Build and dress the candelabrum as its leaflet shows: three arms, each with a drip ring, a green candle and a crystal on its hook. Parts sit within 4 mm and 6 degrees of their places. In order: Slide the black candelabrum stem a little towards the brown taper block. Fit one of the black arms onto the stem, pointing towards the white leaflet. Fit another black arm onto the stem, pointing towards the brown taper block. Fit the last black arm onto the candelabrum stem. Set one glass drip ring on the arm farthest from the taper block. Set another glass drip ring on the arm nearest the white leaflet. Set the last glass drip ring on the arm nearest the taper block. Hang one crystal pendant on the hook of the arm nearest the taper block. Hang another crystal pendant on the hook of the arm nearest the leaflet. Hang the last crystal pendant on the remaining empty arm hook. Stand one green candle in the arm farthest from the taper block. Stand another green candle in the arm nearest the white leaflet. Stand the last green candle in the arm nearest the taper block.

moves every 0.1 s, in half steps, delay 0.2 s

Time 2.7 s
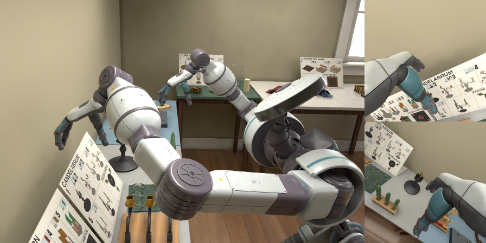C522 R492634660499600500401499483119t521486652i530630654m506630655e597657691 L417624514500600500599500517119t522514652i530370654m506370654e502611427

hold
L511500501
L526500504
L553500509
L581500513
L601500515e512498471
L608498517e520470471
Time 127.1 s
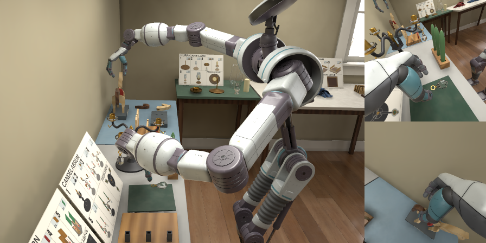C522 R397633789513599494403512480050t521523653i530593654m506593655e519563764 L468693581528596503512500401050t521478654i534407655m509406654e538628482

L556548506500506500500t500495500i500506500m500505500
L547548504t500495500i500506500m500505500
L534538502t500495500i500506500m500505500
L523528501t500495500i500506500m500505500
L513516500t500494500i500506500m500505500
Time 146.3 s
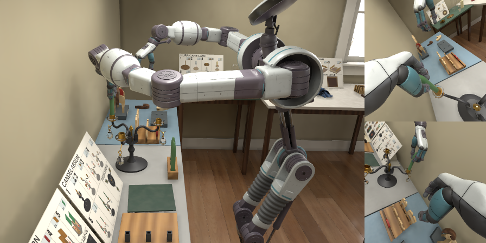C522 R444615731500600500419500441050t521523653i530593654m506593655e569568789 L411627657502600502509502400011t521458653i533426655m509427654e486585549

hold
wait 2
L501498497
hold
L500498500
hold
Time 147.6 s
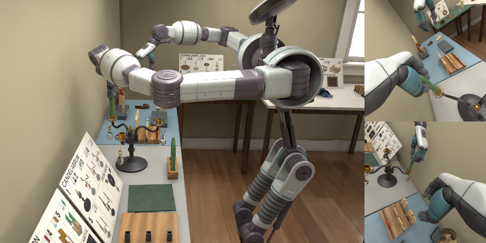C522 R444615731500600500419500441050t521523653i530593654m506593655e569568789 L411627657502600502509502400012t521459653i534426655m509427654e486585549

L499488498t499500500i500499500m500498500
L499470498t500501500i500499500
L499444498t500505500i500495500m500494500
L502428499t500509500i500491500m500491500e497458503
L504420499498502501500t500511500i500489500m500488500e497450505
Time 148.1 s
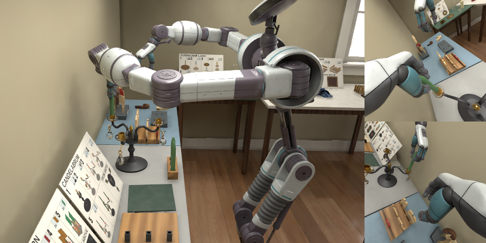C522 R444615731500600500419500441050t521523653i530593654m506593655e569568789 L411624657502600502509502400017t521462653i534423655m509425654e486582549

L511428496494504502500t501511500i500489500m500488501e499452504
L546468492484512501500t501510500i500490500m500489501e502464493
L582512489471520503500t501511500i500490500m500489500e503472482
L607548486464526505500t500511500i500490500m500489500e503482476
L612554482463526507500t500511500i500489500m500489500e505484475
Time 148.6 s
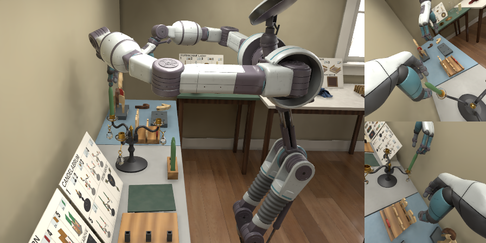C522 R444615732500600500419500441050t521523653i530593654m506593655e569568789 L417610655501600495503495400050t521477653i534407655m509407655e486572548

L612556478469526508500t500509500i500491500m500491500e506490471
L611558472476524505500e507500462
L610562464486524502500e511516448
L607562459494524500500e514528437
L602560452503524497500e521540425
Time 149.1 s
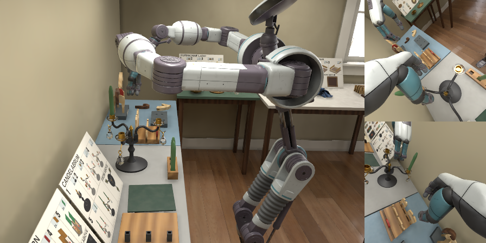C522 R444615732500600500419500441050t521523653i530593654m506593655e569568789 L447625648489595469482468407077t521491653i534393655m509393655e488571539

L601562446510524493500e528556414
L597558441518522490500e537566403
L596558439523522487500e547572400
L592562438524522482500
L587560442524522482500
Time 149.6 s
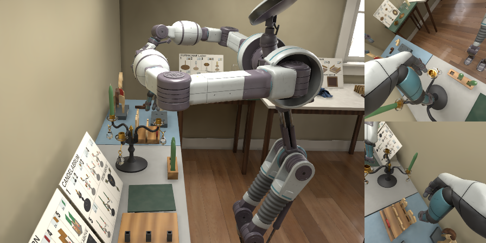C522 R444615732500600499419499441050t521523653i530593654m506593655e569568789 L469638637487597479464476410078t521491653i534393655m509393655e496584517

L580564446521522481500
L571566453518522484500
L548556466511516488500e536546462
L528542483506510492500e519526481
L509522495
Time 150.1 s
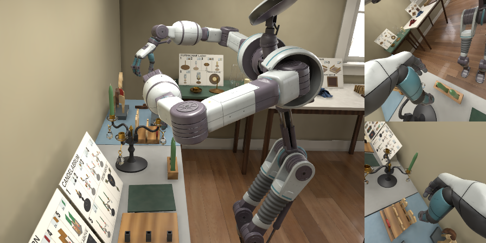C522 R444615731500600500419500441050t521523653i530593654m506593655e569568789 L490655624498600499445498417078t521491653i534393655m509393655e509601499

hold
L498502501500500500500
L500500500
hold
L500508500t500495500i500502500m500504500
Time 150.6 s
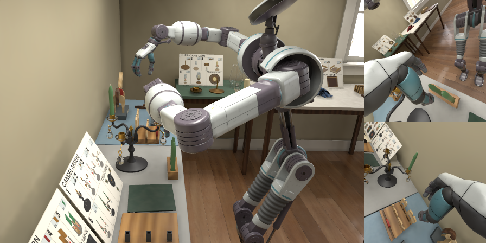C522 R444615732500600500419500441050t521523653i530593654m506593655e569568789 L492658623500600500443500418078t521491653i534393655m509393655e510603499

L499522503t500491500i500506500m500507500
L497544503t500488500i500509500m500510500
L495562504t500489500i500511500m500510500
L497572503t500490500i500511500m500511500
L499570503t500491500i500511500m500511500e507530508
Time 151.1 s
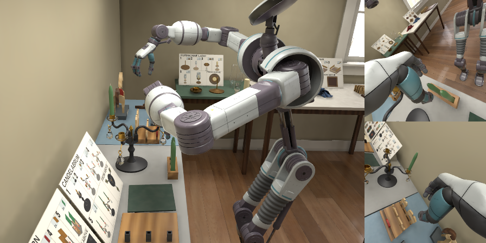C522 R444615732500600500419500441050t521523653i530593654m506593655e569568789 L491665624500600500443500418056t522480653i534403655m509403655e510607500

L500558500t500491500i500510500m500511500e506522505
L500544500t500491500i500510500m500511500e503516503
L502530499t500490500i500511500m500510500
Lt500490500i500507500m500506500
Lt500497500i500506500m500505500
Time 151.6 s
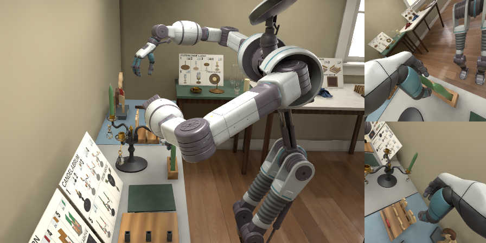C522 R444615731500600500419500441050t521523653i530593654m506593655e569568789 L491678624500600500443500418028t522467653i534418655m509419655e511613501

Lt500497500
Lt500495498i499505498m500503498
Lt501492497m500503498
Lt501497499i499502499m500501499
L500498500t501494499i499505499m500502500
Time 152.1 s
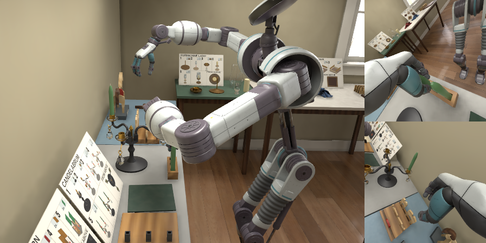C522 R444615731500600500419500441050t521523653i530593654m506593655e569568789 L491679624500600500443500418014t521460653i534425655m509426654e512613501

L500490500t501490498i499507499m500504499
L500478500t501488497i499507498m500505499
L500460500i499508498
L500444500
L497432499500498500500e494464494
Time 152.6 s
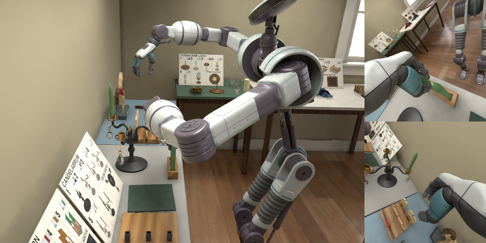C522 R444615731500600500419500441050t521523653i530593654m506593655e569568789 L491676624500600500443500418012t521459653i534425655m509427654e511612501

L492426494502492499500t502487496i499508497m499505498e498460486
L474420483507476502500t502485495i498509497m499506497e516460464
L453416469509458503500t502483495i498510497e534464441
L436412457513446507500t502484495e545460430
L431412454513442509500e550458430
